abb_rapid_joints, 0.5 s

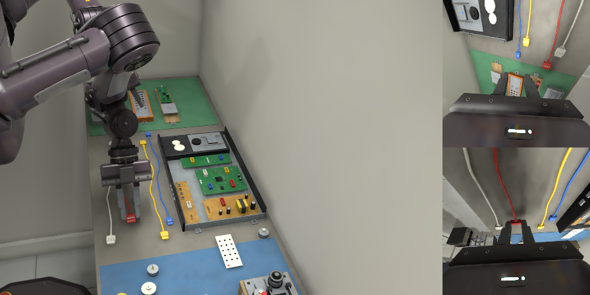R joints 113 -8 -131 111 -73 18 -75, 344 -119 31, 1 -54 -84, 100 2 0, 21. L joints 108 60 -113 140 -83 -26 -100, 396 245 98, 41 15 -90, -91 1 -41, 34. Torso joints 726. Base. Camera 296 -869 774, 26 76 -59, 96 -27 7
T_ROB_R: MoveAbsJ [112.8,-7.9,-131.0,110.7,-73.5,18.2,-75.3], vmax, fine, tool0;
T_ROB_R: g_MoveTo 21.2;
T_ROB_L: MoveAbsJ [107.5,59.7,-112.7,139.6,-82.7,-25.5,-99.8], vmax, fine, tool0;
T_ROB_L: g_MoveTo 33.7;
Set_torso [726.2];
Set_base [0.0,0.0,0.0];

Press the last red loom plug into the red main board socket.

T_ROB_R: MoveAbsJ [118.0,15.1,-130.0,124.5,-59.6,7.7,-80.8], vmax, fine, tool0;
T_ROB_R: g_MoveTo 0.0;
T_ROB_L: MoveAbsJ [114.8,22.0,-129.6,129.0,-83.5,-5.1,-79.6], vmax, fine, tool0;
